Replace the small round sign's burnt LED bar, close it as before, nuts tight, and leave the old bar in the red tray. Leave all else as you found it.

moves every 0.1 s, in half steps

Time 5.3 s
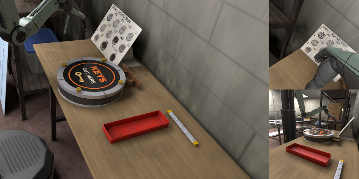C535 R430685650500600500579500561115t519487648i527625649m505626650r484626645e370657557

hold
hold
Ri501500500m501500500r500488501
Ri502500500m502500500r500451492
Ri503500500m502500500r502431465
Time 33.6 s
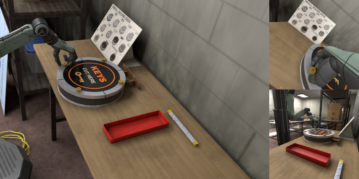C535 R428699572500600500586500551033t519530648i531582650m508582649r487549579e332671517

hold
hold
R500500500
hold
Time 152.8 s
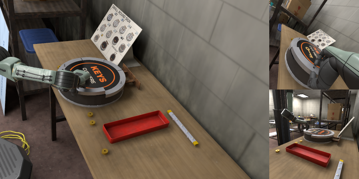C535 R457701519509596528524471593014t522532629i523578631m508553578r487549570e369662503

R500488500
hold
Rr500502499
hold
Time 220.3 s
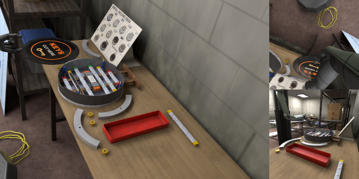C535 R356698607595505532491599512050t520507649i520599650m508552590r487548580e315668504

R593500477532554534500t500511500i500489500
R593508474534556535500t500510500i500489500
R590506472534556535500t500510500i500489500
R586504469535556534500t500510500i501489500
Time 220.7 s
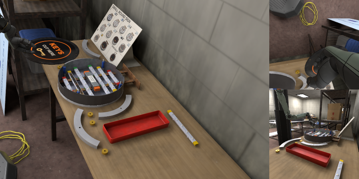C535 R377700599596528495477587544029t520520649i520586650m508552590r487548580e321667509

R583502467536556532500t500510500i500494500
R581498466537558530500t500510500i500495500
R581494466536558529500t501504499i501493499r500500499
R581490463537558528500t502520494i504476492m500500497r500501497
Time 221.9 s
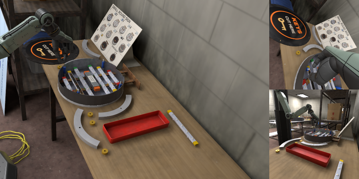C535 R428690569510597477551514585011t519535649i521577650m508553590r487548580e347663506

R574452434540554520500
R571448432538552519500
R567448430538550519500
R564450427536548518500
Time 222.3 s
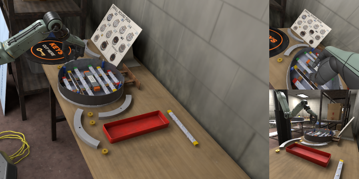C535 R442679555492599507579502561011t519535649i521577650m508553590r487549579e355662499

R552484438530540516500
R533540459519526511500
R515584481509512504500
R503600495503504499500
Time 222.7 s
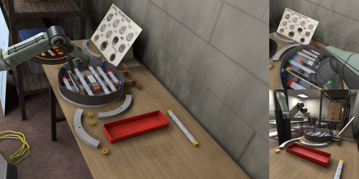C535 R449689548487597523588501547011t519535649i521577650m508553590r487549579e355663493

R498592499
R497570501
R499542502
hold
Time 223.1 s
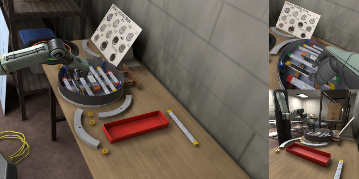C535 R449702548487597522588501547011t519535649i521577650m508553590r487549580e351665492

hold
hold
R499512502
R501524503
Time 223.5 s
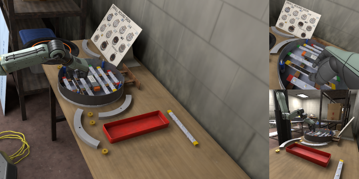C535 R448704548488597522588500547011t519535649i521577650m508553590r487549580e350665492

R500536500498500499500
R500542500
R500540500
R500530500
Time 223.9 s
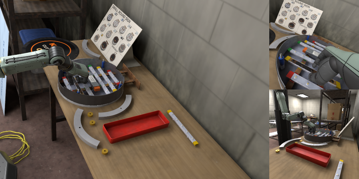C535 R449712549488597521588500547011t519535649i521577650m508553590r487549580e349665492

R500516500
hold
hold
Rt500503500i500499500
Rt500506500i500496500
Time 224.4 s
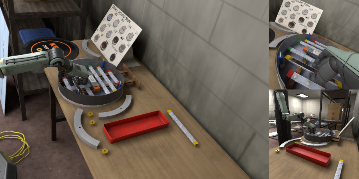C535 R449713549488597521588500547010t519536649i521577650m508553590r487549579e349665492

hold
Rt501500500i500496500
Ri500498500
Rt501515496i502488496m500500498r500500499
Rt503529490i505475490m500500496r500500496
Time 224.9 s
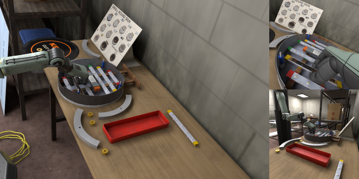C535 R449713549488597521588500547006t520538649i521573650m508553589r487549579e349665492

Rt504538484i506466484
R500498500m500500496r500500496
R500494500i505466484m500500496r500500497
R500488500m500500496r500500497
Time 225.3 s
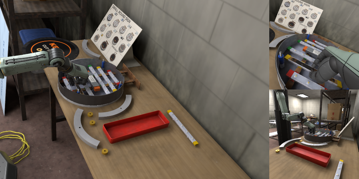C535 R449713548488597521588500547003t520540648i522572650m508553583r487549574e349665492

R501484498m500500496r500501497
R502476497
R502466497t505536484m500500497r500501497
R499462497m500500497r500501497
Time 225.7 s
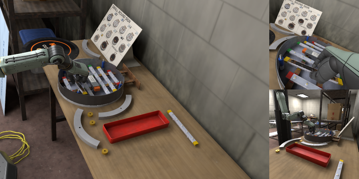C535 R449709548489597522588500547003t518540648i521572650m508553579r487550571e349665492

R500444500
R500430500t507536484m500501497r500501498
R500434500
R500450500
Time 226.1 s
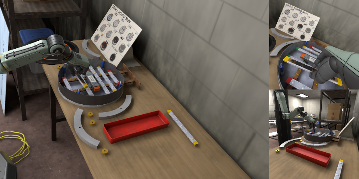C535 R449695548489597521588500547004t518541648i521572650m508554576r487551568e352664493

R499474502
R499492502
hold
hold
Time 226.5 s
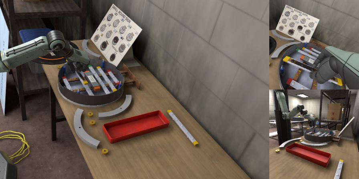C535 R449692548489597521588500547004t518541648i521572650m508554575r487551567e353664493

R511496502
R522494507
R527494511
R527496511
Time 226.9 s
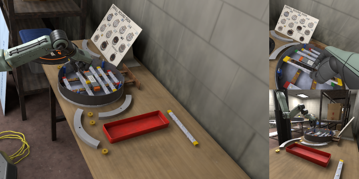C535 R452691550488597521588500547004t518541648i521572650m508554575r487551567e356662494

R517496507
hold
hold
hold
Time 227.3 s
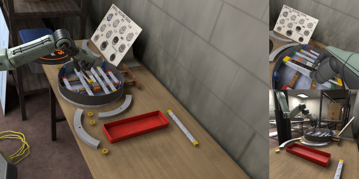C535 R455690550488597521588500547004t518541648i521572650m508554575r487551567e359661495

hold
B508500500
B521500500
B535500499
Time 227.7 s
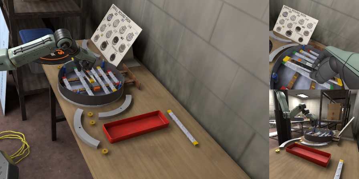C535 R457690550489597521588500548004t518541648i521572650m508554575r487551567e362662494

R509506497502500501500 B544500497
Rt508536484r500501500 B548500497
B545500498
B537500499
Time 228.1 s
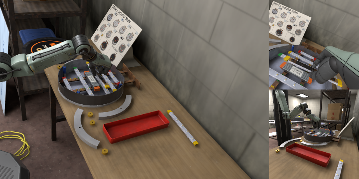C535 R478691545488597522588500547004t519540648i521572650m508554575r487552567e381662489

B526500499
B512500499
hold
R494496501
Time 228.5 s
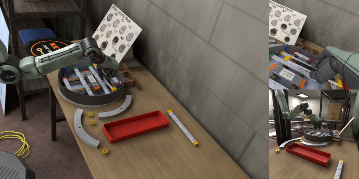C535 R485691542488597522588500547004t519540648i521572650m508554575r487552567e388662487

hold
hold
hold
hold
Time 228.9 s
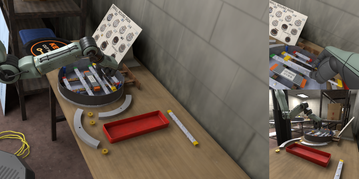C535 R485691543489597522588500547004t519540648i521572650m508554575r487552567e388662487

hold
R503488492500506500500
R512480482500514500500
R529488461500530500500
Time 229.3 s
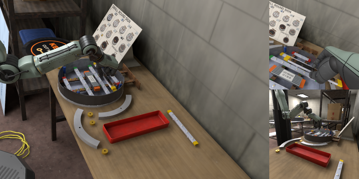C535 R485689542489597522590500544004t519540648i521572650m508554575r487552567e388662487

R543502444500544500500
R547508438501550498500
R548508436501552498500
R547508435500552500500
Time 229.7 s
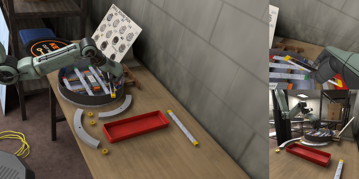C535 R495689530497597526599499513004t519540648i521572650m508554575r487552567e388662486

R548508436500552500500
R548508436501552498500
R548508436499552497500
R548510436498552499500
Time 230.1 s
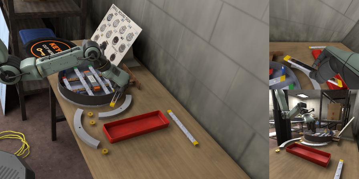C535 R507691515509596526595500469004t519540648i521572650m508554575r487552567e391660485

R550508437500552500500
R549508439500552500500
R547508438498552499500
R547510438498552499500
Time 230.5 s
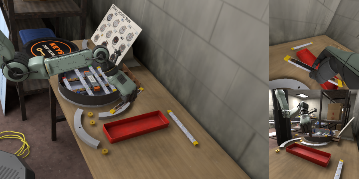C535 R517693502516596522579500439004t519540648i521572650m508554575r487552567e399656486

R549512439500552500500
R545522444500548500500
R540534448498544499500
R528552463498532499500
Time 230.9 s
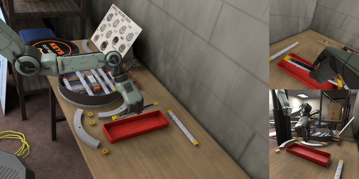C535 R528698488524596514549501413004t519540648i521572650m508554575r487552567e411647487

R514570483498516499500
R503572495
R499558502
R499544502
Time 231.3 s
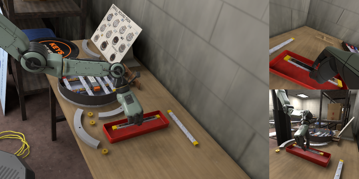C535 R530712485525596512542500409004t519540648i521572650m508554575r487552567e416643488

R497538501
R498528499
R500512500
hold
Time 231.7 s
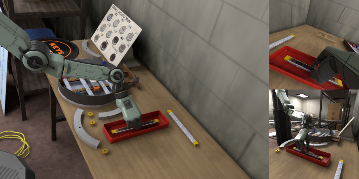C535 R530718485525596512542500409004t519540648i521572650m508554575r487552567e417642488

hold
Rt507534486i506468485
Rt503517495i503484495
Rt499500500i499500500
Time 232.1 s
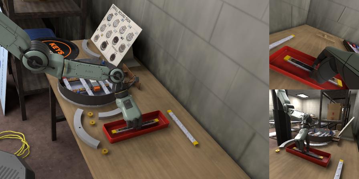C535 R530718485525596512542500409004t520540648i522572650m508554575r487552567e417642488

Rt500499500i499500500
Ri499500500
Rt500500499i500500499
Rt500500499i500501499
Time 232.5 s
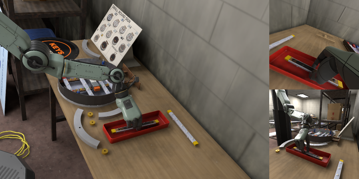C535 R530718485525596512542500409008t519538649i521575650m508554575r487552567e417642488

Rt500495499i499505499m500500501r500499501
Rt501491500i499509500m500499506r500498506
Rt500493501i499507501m500499505r500497508
Rt500497501i499502501m500499508r500498508
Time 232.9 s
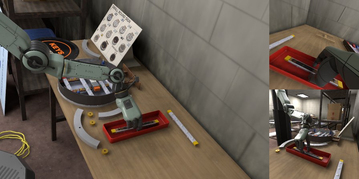C535 R530718485525596512542500409018t519531648i520583650m508553580r487550573e417642488

Ri500499500m500501505r500499506
Rm500501505
R500490500m500500503r500500502
R500478500m500500503
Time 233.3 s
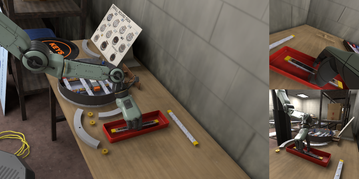C535 R530717485525596512542500409018t519530649i520582650m508553586r487548579e417642488

R499458502500496500500
R498440506499488502500m500500502
R498444513496476502500
R501468520493464503500m500499502
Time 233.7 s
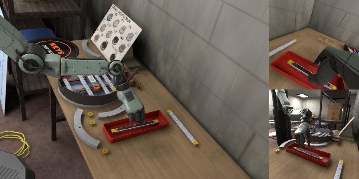C535 R530707487524596513548499412018t519530649i520582650m508553588r487549579e413646487

R500488522491456503500
R500492524492452502500
R500494524493452503500
R499494523492454502500
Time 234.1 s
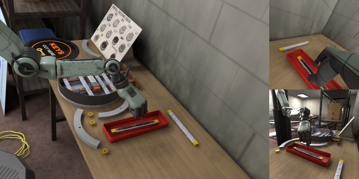C535 R530704492517598513577495437018t519530649i520582650m508552590r487549579e409650486

R499494523492454502500
R499496526492454504500
R500494524492454504500
R500494524492454502500
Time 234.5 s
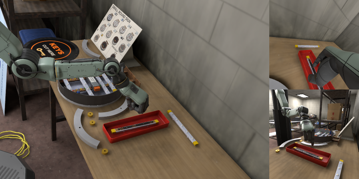C535 R529703498510599511595494468018t519530649i520582650m508552590r487549579e408650484

R500494524492454502500
R499494526493452503500
R498494525492452504500
R498494525491454503500
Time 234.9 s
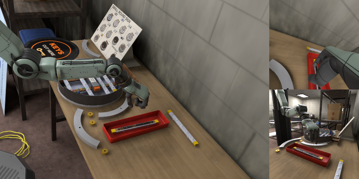C535 R529702503504600507600495504018t519530649i520582650m508552590r487549579e411648483

R499494526492454502500
R499494526493454503500
R498494521495460504500
R500494514495470504500
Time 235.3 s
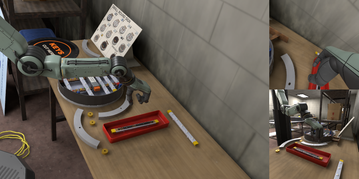C535 R528700509501600501593498537018t519530649i520582650m508552590r487549579e416644482

R499498509496480502500
hold
hold
R500500500
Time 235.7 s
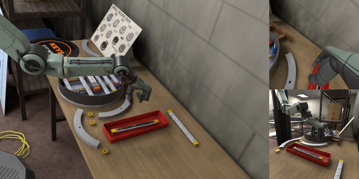C535 R528700510500600500589500545018t519530649i520582650m508552590r487549579e418643482

hold
hold
R500500500
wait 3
B507500500
B517500500
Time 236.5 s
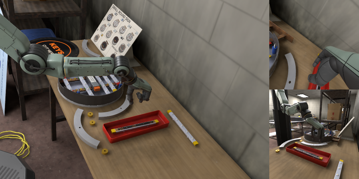C535 R529700510500600500590500545018t519530649i520582650m508552590r487549579e419643482

R504504498 B528500499
B538500499
B547500499
B552500500
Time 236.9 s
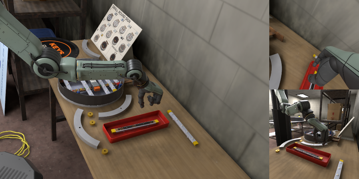C535 R544700505500600500590500544018t519530649i520582650m508552590r487549579e434643478

B555500500
B557500500
B557500500
B553500500
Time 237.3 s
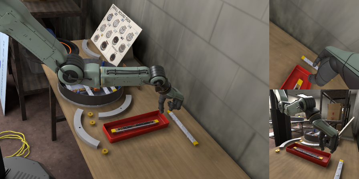C535 R569700500500600500590500545018t519530649i520582650m508552590r487549579e458643472

B547500500
B540500500
B531500500
B521500500
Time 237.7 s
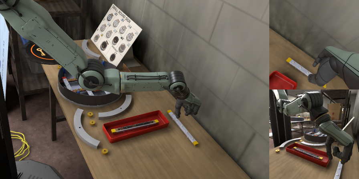C535 R587701495500600500590500545018t519530649i520582650m508552590r487549579e476643468

hold
hold
hold
hold
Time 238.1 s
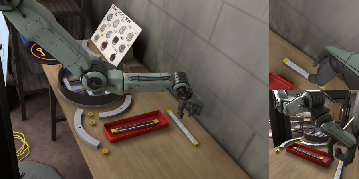C535 R588700495500600500590500545018t519530649i520582650m508552590r487549579e478643467

hold
hold
hold
hold
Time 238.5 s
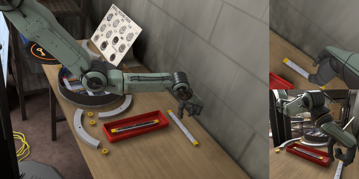C535 R588701495500600500590500545018t519530649i520582650m508552590r487549579e478643468

R500514500
R504534501
R507546500
R507544500
